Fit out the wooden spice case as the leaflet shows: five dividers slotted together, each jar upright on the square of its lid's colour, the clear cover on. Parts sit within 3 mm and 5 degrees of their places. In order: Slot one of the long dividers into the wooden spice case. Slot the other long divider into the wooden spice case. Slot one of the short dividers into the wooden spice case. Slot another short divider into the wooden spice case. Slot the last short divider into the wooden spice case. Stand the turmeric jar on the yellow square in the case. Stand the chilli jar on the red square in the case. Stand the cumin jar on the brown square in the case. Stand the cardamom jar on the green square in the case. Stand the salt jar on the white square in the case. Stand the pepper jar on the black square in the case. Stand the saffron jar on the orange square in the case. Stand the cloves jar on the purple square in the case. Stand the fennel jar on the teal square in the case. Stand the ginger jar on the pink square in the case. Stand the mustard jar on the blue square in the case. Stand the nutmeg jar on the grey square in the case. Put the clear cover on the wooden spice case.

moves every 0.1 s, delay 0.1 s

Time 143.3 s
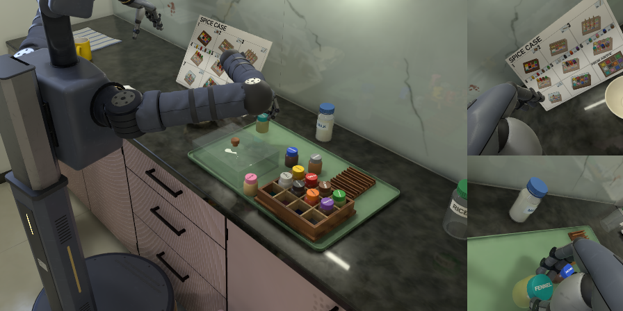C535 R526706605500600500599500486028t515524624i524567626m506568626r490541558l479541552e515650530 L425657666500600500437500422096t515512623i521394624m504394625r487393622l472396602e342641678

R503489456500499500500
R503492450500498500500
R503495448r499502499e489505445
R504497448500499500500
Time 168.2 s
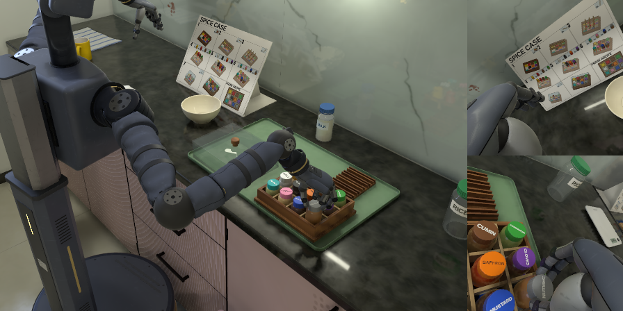C535 R557718503499600500600501492028t515524624i524567625m506567625r490543556l478542550e470680455 L426657666500600500437500422096t515512623i521394624m504394625r487393622l472396602e342640678

R500511500
R500506500
hold
hold
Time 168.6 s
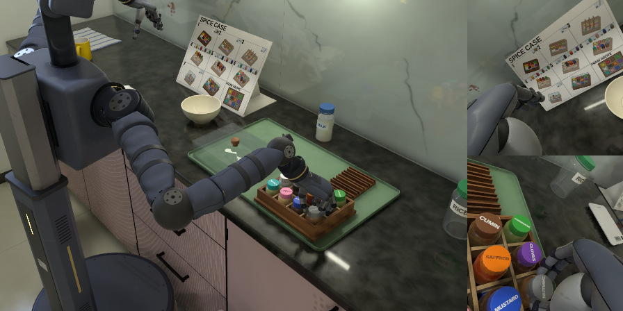C535 R557722503499600500600501492028t515524624i524567625m506567625r490543556l478542550e469681455 L426657666500600500437500422096t515512623i521394624m504394625r487393622l472396602e342640678

hold
Rt500508498i499496499m500496498
R500500500500499500500t500501500i500499500m500499500
Rt500499500i500502500m500501500
R499498500500501500500t500498500i500503500m500503500
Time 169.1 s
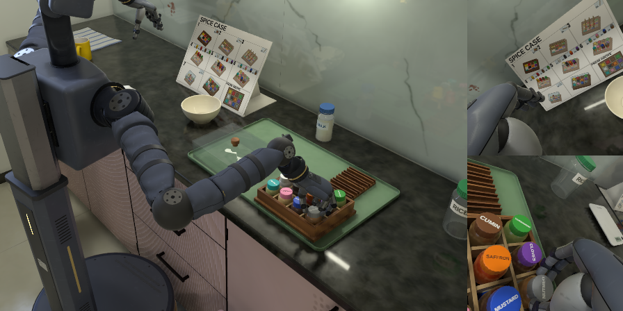C535 R557722503499600499600501493030t515522624i524567625m506567625r490543556l478542550e469681455 L426657666500600500437500422096t515512623i521394624m504394625r487393622l472396602e342641678

R499492500t500497500i500504500m500504500
R499486502500500500500t500493500i500508500m500509500r500499502l500499501e501502501
R494483509500497500500t500496500m500507500r500497503l501498505
R489481518500494500500r500498506l500499504
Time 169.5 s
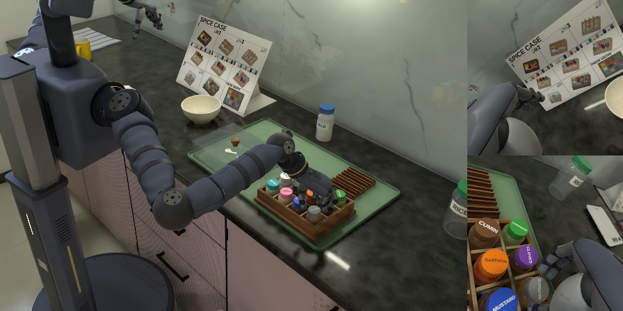C535 R557718503500600500600500493042t515517624i524574625m506575626r490542557l478541551e469681455 L426657666500600500437500422096t515512623i521394624m504394625r487393622l472396602e342640678

R481483529500491500500r500499504l501498504
R475487538500489500500l501499504e504500502
R472491542500488501500r500500502l501499504
R471493543500488501500r500500502
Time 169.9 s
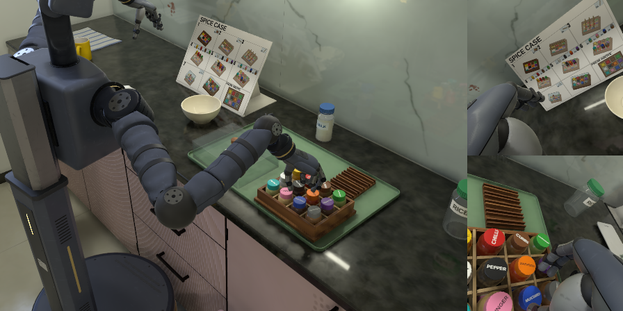C535 R547711517500600500600500507045t515517624i524577625m506577625r490540562l479539557e470680456 L426657666500600500437500422096t515512623i521394624m504394625r487393622l472396602e342640678

R471495543500488500500r500500502e511495504
R471496543501488500500r500500502l500500501e514495507
R472497543501488501500r500500502e518493510
R472498544500488501500r500500502e522490512
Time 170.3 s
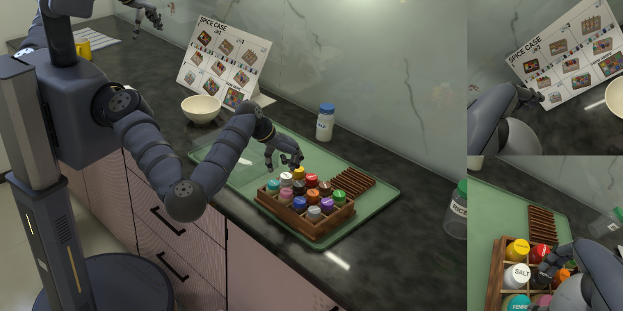C535 R535709537500600500597500526045t515517624i524577625m506577625r490540565l479539559e476678458 L426657666500600500437500422096t515512623i521394624m504394625r487393622l472396602e342641678

R471499544500488500500e524486514
R471499543500488500500e526485517
R471500543501489500500
R472500543501489500500
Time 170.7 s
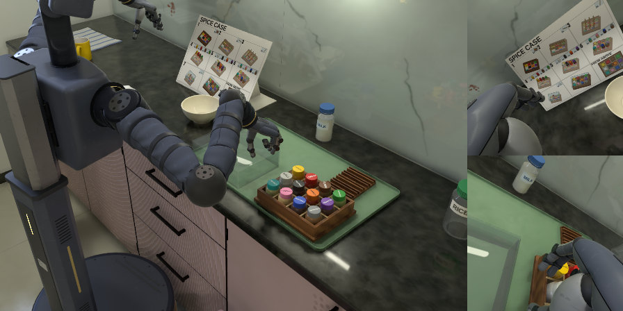C535 R522708556500600499590500543045t515517624i524577625m506577625r490540566l479539560e486672465 L426657666500600500437500422096t515512623i521394624m504394625r487393622l472396602e342641678

R472502543500488501500
R472503543500488501500
R474504539501489500500
R478505532501491500500
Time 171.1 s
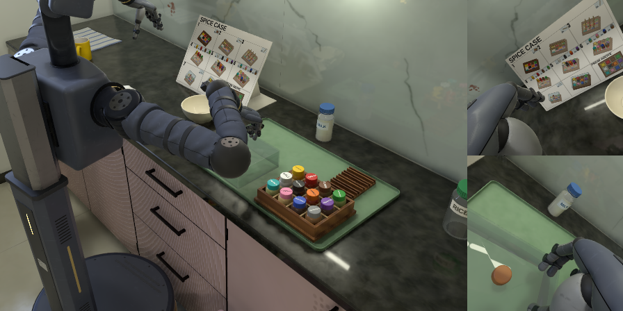C535 R509709575500600499581500558045t515517624i524577625m506577625r490540566l479539560e500662478 L426657666500600500437500422096t515512623i521394624m504394625r487393622l472396602e342641678

R484506522501494500500e513487525
R491506513500496500500
R496503506
hold
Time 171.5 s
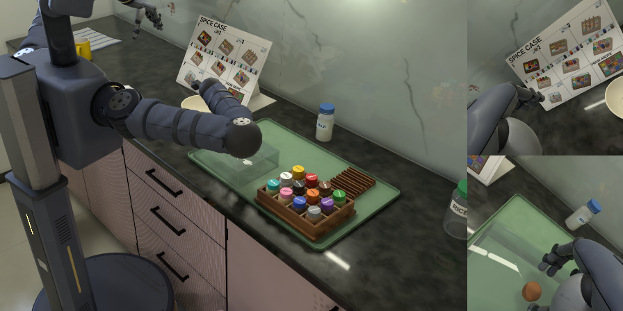C535 R503712584500600499576500565045t515517624i524577625m506577625r490540566l479539560e507656490 L426657666500600500437500422096t515512623i521394624m504394625r487393622l472396602e342640678

hold
hold
hold
R500507499t500505500i500495500m500495500
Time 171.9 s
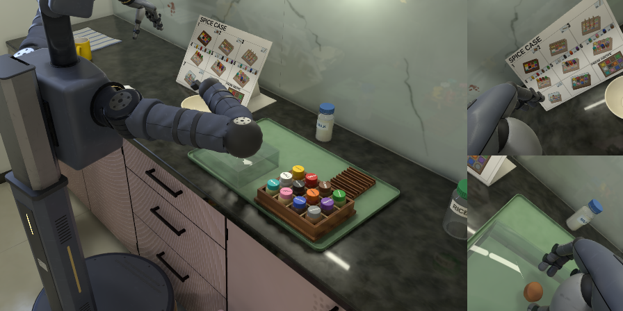C535 R503712584500600500576500565045t515517624i524577625m506577625r490540566l479539560e507656490 L426657666500600500437500422096t515512623i521394624m504394625r487393622l472396602e342640678

R499514498
R499515499t500505500i500495500m500495500
R500512500t500504500i500495500m500495500
R500508500t500504500i500495500m500495500
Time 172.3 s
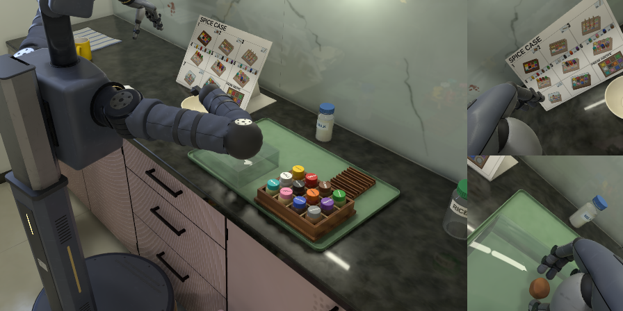C535 R503717584500600499576500565035t515522624i524571625m506572625r490540566l479539560e507657490 L426657666500600500437500422096t515512623i521394624m504394625r487393622l472396602e342640678

Rt500504500i500495500m500495500
R500501500t500504500i500495500m500495500
Rt500504500i500495500m500495500
Rt500499500i500495500m500495500
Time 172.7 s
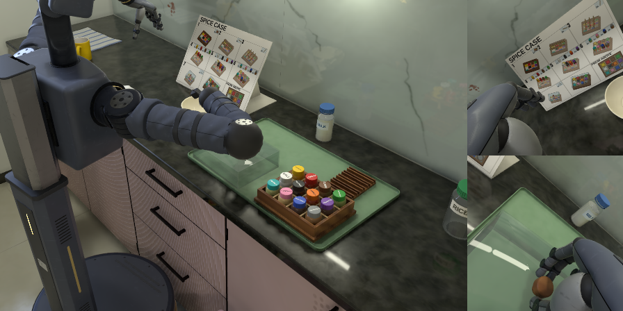C535 R503719584500600499576500565024t515526625i524565625m506565626r490540566l479539560e508658491 L426657666500600500437500422096t515512623i521394624m504394625r487393622l472396602e342640678

Ri500497500m500499500
Rt500508498i499498499m500497498r500500499
Rt501516496i499496498m500495497r500500497l500500498
Rt501520495i499493498m500492497l501500497
Rt501518495i499493498r500500497
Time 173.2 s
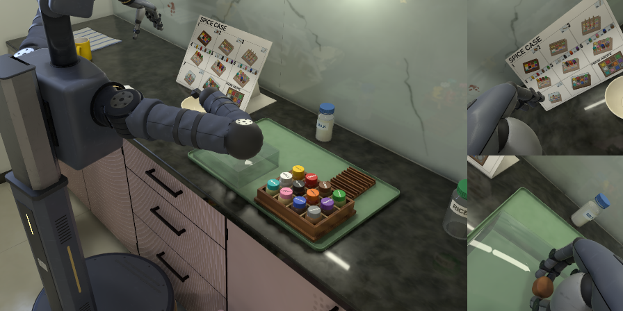C535 R503719584500600499576500565022t515527624i524563625m506563625r490540565l479539559e508658491 L426657666500600500437500422096t515512623i521394624m504394625r487393622l472396602e342640678

Ri499492498m500492497r500500497l501501497
R500498500r500500497
R500494500r500500497l500500498
R500488500501499500500r500500497l500500498
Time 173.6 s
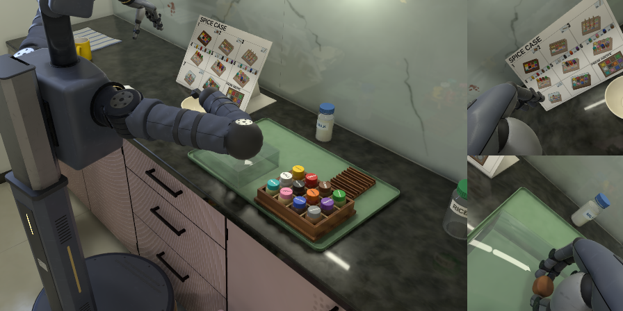C535 R503719583500600499576500565020t516528624i524563625m506563625r490540561l479540555e508658490 L426657666500600500437500422096t515512623i521394624m504394625r487393622l472396602e342640678

R502478497
R505469494500500500500r500501498l500501498
R511465488500500501500
R518465481
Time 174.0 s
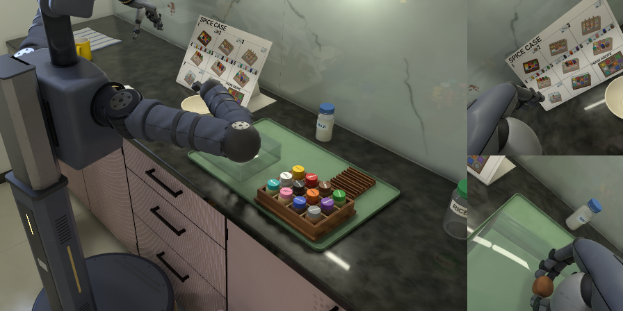C535 R504710582500600500576500565020t515528624i524563625m506563625r490540558l479540553e506658487 L426657666500600500437500422096t515512623i521394624m504394625r487393622l472396602e342640678

R524469475500500502500r499501499l500501499
R527474471
R529479469500500501500
R530483468500500501500r500501499l500501499e482519481
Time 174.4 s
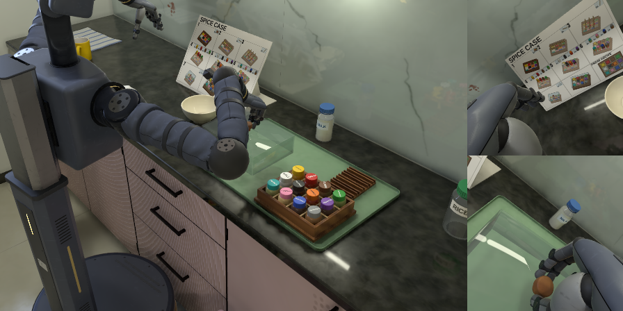C535 R514697572497600500576502565020t515528624i524563625m506563625r490542557l478541551e498663475 L426657666500600500437500422096t515512623i521394624m504394625r487393622l472396602e342640678

R531487467e484519484
R531489467500500501500e487516489
R531492466499501502500
R532493466
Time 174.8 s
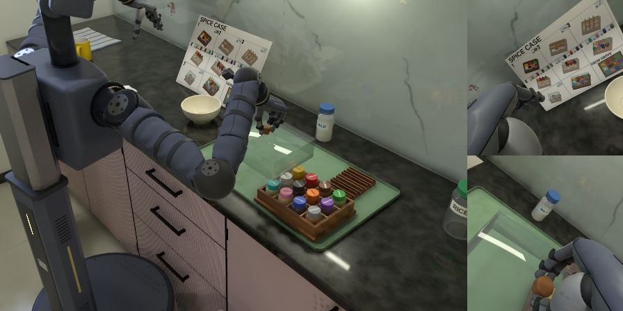C535 R528691557495600501575503566020t515528624i524563625m506563625r490542556l478542551e491671468 L426657666500600500437500422096t515512623i521394624m504394625r487393622l472396602e342641678

R532497466500500501500
R532498466500500501500
R531501466500500501500e496506498
R531504467500500501500e497506499
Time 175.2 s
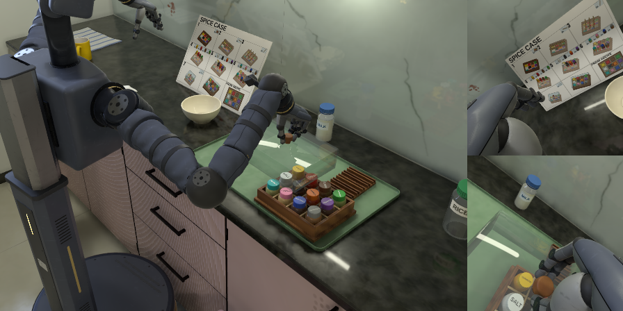C535 R542690542493600501576505565020t515528624i524563625m506563625r490542556l478542551e487674465 L426657666500600500437500422096t515512623i521394624m504394625r487393622l472396602e342641678

R529508470500500501500e498503499
R524512474
R515518483
R507521493500501500500t502516495i498492497r500501500
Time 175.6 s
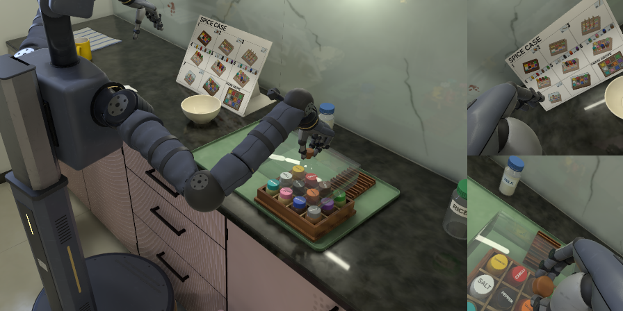C535 R555694528491600501575506565020t515528624i524563625m506563625r490542556l478542551e486676465 L426657666500600500437500422096t515512623i521394624m504394625r487393622l472396602e342641678

R502518498
R499512500500500500500
R499505500
hold
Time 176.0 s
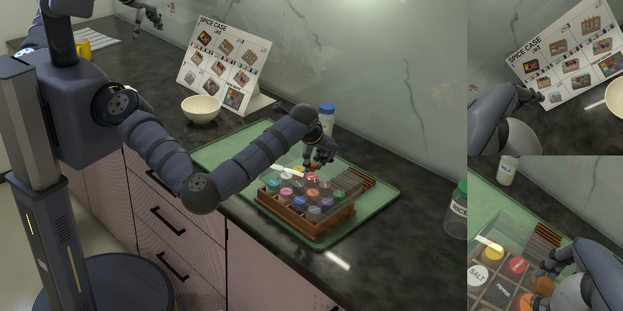C535 R557702526490600501576507565020t516528624i524563625m506563625r490543556l478542551e484676463 L426657666500600500437500422096t515512623i521394624m504394625r487393622l472396602e342640678

hold
R499498501
hold
R500501501498500501500
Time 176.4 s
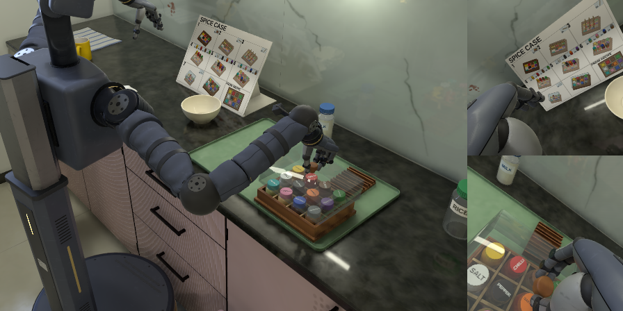C535 R557703526491600501576506565020t516528624i524563625m506563625r490543556l478542551e483676463 L426657666500600500437500422096t515512623i521394624m504394625r487393622l472396602e342640678

R501503501498500502500
R501504500499500502500
R499504500
R498503500
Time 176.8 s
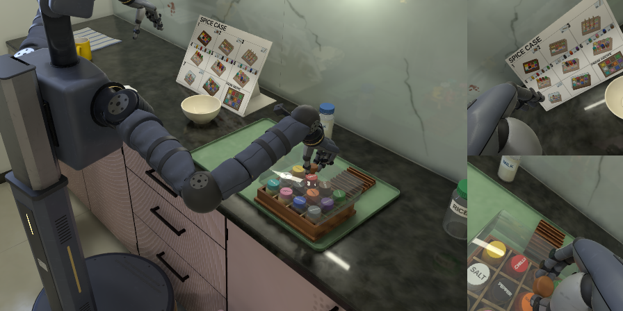C535 R557705526488599499575510565020t516528624i524563625m506563625r490543556l478542551e485675464 L426657666500600500437500422096t515512623i521394624m504394625r487393622l472396602e342640678

R497502500
R496502500
R495501501e497505499
R495501501e498506500
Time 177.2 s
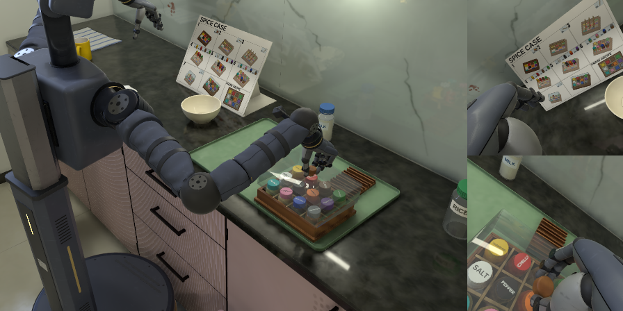C535 R556706526488599499576510565020t516528624i524563625m506563625r490543556l478542551e484676463 L426657666500600500437500422096t515512623i521394624m504394625r487393622l472396602e342640678

R497501500
R499503500
R499503500
R499503500500500499500
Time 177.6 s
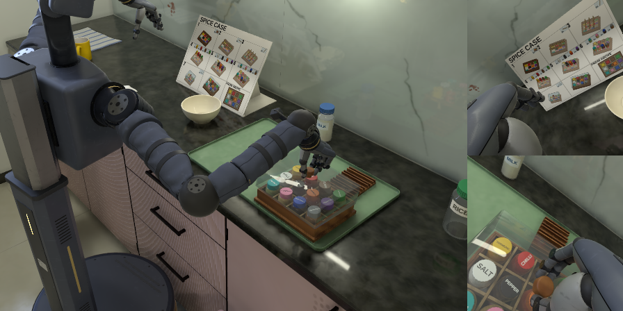C535 R555708526488599499575510565020t516528624i524563625m506563625r490543556l478542551e483678463 L426657666500600500437500422096t515512623i521394624m504394625r487393622l472396602e342640678

R499503500
R498503500500500498500
R497503500499500497500
R498503500499500497500
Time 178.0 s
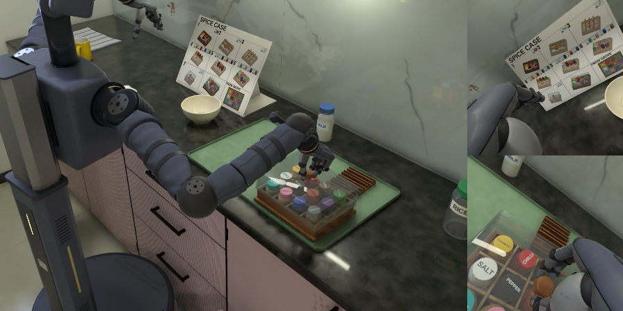C535 R555710526490599499576508565020t516528624i524563625m506563625r490543556l478542551e482678462 L426657666500600500437500422096t515512623i521394624m504394625r487393622l472396602e342640678

R498503501500500497500
R498503500500500497500
R498503500500500497500
R498503500
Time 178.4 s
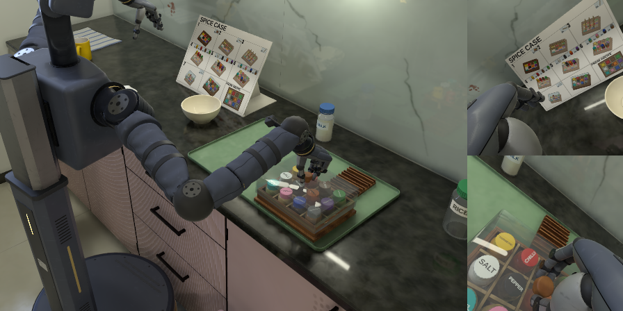C535 R554712526495600498576505565020t516528624i524563625m506563625r490543556l478542551e479680461 L426657666500600500437500422096t515512623i521394624m504394625r487393622l472396602e342640678

R499504500500500499500
R499504500500500499500
R499504500500500499500
R499503500
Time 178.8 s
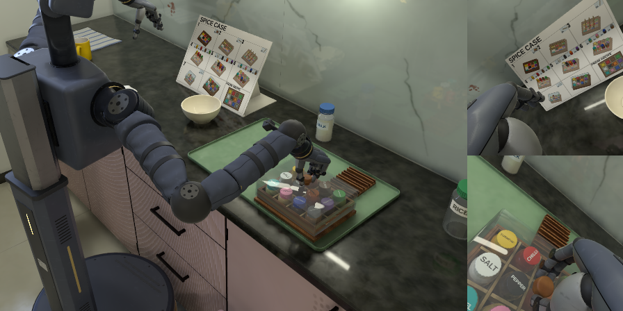C535 R554714526497600498576504565020t516528624i524563625m506563625r490543556l478542551e478680460 L426657666500600500437500422096t515512623i521394624m504394625r487393622l472396602e342640678

R499502500
R499501500
hold
hold
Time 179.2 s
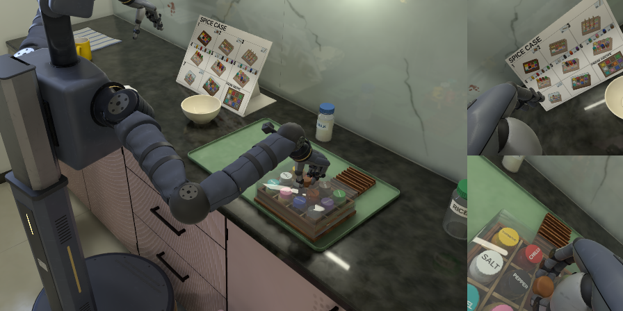C535 R554716526497600498576503565020t516528624i524563625m506563625r490543556l478542551e478680460 L426657666500600500437500422096t515512623i521394624m504394625r487393622l472396602e342640678

Rt501514496i499494498m500493497
R500499501t500506499i500497499m500497499
Rt500499500i500501500m500501500
R499498500t500498500i500502500m500502500
R499492500t500498500i500503500m500503500
R499485500t500497500i500504500m500504500
R498473500t500491500i500511500m500511500r500498503l500498503e504498502
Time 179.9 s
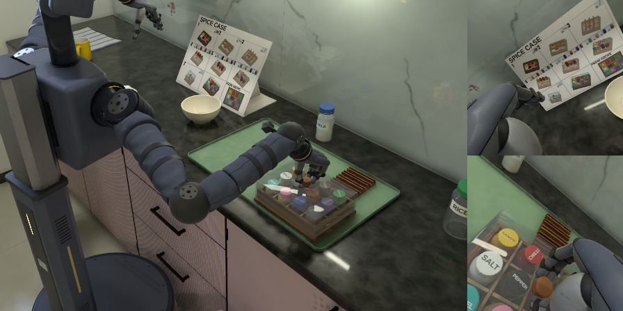C535 R554715526497600498576503565025t515525624i524565625m506566625r490543556l478542551e478680460 L426657666500600500437500422096t515512623i521394624m504394625r487393622l472396602e342640678

R496464500t500483500i500518500m500518500r500499503e506500504
R490458500t500481500i500521500m500521500r500498506l501498506
R484456500r500500504l501500504
R479461500r500500502l501500502
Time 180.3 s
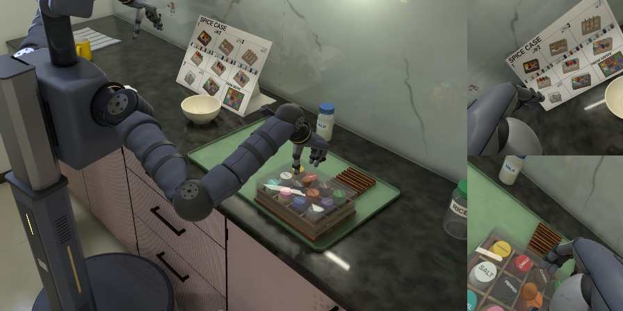C535 R551700527498600498576503565060t515509625i524584625m506584626r490541560l478540554e480679461 L426657666500600500437500422096t515512623i521394624m504394625r487393622l472396602e342640678

R478468500r500500502l500500502
R482477500e502502502
R488486500r500500502
R494493500r500500502l500500501
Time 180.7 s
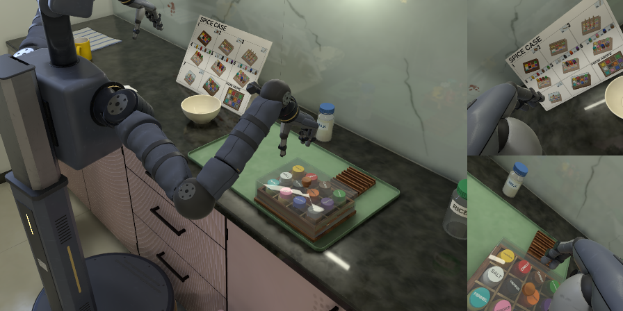C535 R543685526498600498576503565073t515503624i524590625m506591626r490541563l478540558e480679461 L425657666500600500437500422096t515512623i521394624m504394625r487393622l472396602e342640678

hold
Rr500499501l501500501
Rr500499501
hold
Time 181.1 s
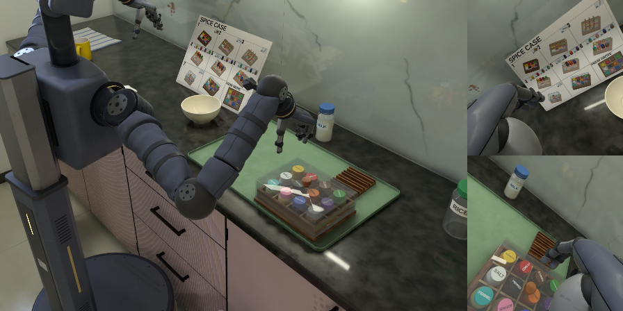C535 R541684526498600498576503565073t515503624i524590625m506591626r490541565l478540559e481679462 L426657666500600500437500422096t515512623i521394624m504394625r487393622l472396602e342640678

hold
hold
hold
hold
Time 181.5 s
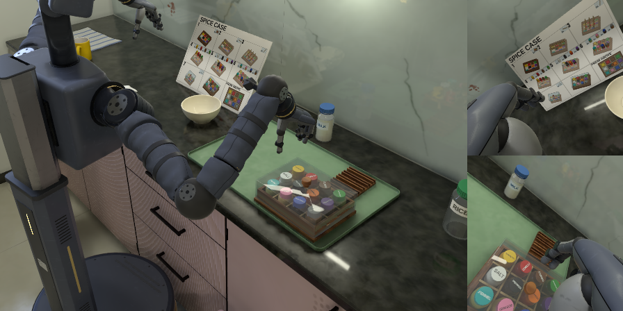C535 R541684526497600498576503565073t515503624i524590625m506591626r490540566l479540559e481679462 L426657666500600500437500422096t515512623i521394624m504394625r487393622l472396602e342640678

hold
hold
hold
hold
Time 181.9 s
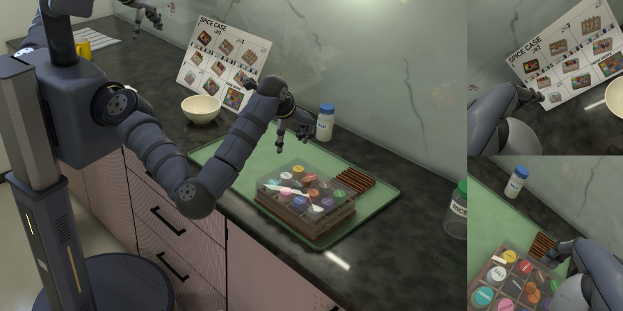C535 R541684526497600498576503565073t515503624i524590625m506591626r490540566l479540559e481679462 L426657666500600500437500422096t515512623i521394624m504394625r487393622l472396602e342640678

done
